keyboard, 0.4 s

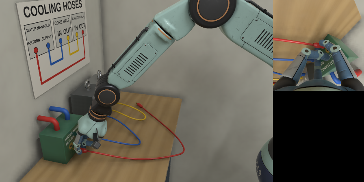R -179 509 646, -39 91 11, -89 -40 23, 18, tips 0 23 116, 13 3 150, -13 3 151. Base. Camera 565, 0 41 91, 100 0 0

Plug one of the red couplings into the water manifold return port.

> a8 r2 w9 x15
